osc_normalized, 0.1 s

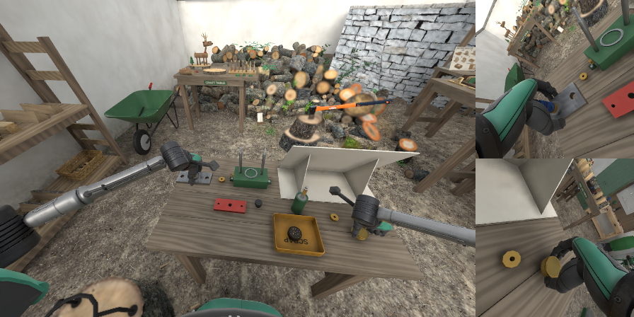R 390 -411 29, -15 -8 -99, 49 -87 0, 41, tips 15 18 124, 24 74 125, 6 73 125, -10 41 58, -21 40 53. L 497 214 146, 0 16 -99, -100 2 1, 47, tips 15 -16 124, 24 -78 126, 7 -79 126, -10 -43 56, -22 -42 51. Base. Head 5 40. Camera 102 8 611, 74 7 -67, 9 -100 0

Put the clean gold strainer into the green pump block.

[0.018, 0.056, 0.118, -0.001, 0.000, 0.026, 0.46, 0.000, 0.000, 0.000, 0.000, 0.000, 0.000, 0.000, 0.000, 0.000, -0.006, 0.004, -0.008, -0.002, 0.005, -0.011, 0.000, 0.000, 0.000, 0.000, 0.000, 0.000, 0.33, 0.000, 0.000, 0.000, 0.000, 0.000, 0.000, 0.000, 0.000, 0.000, 0.000, 0.000, 0.000, 0.000, 0.000, 0.000, 0.000, 0.000, 0.000, 0.000, 0.000]
